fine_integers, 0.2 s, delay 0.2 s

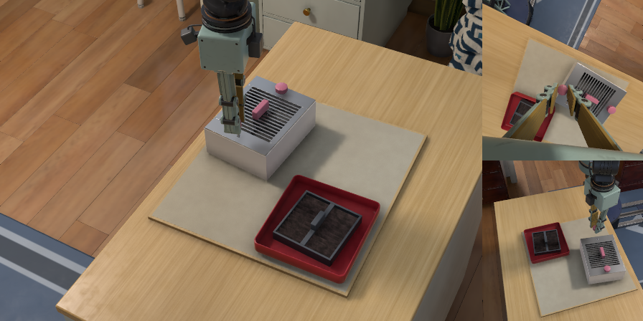R 787 -299 966, -1 -1 -100, 95 30 -1, 26. Camera -131 -905 2001, 58 37 -73, 50 -86 -5
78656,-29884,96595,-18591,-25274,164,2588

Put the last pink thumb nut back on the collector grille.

80150,-28087,95391,-15347,-27421,42,2002
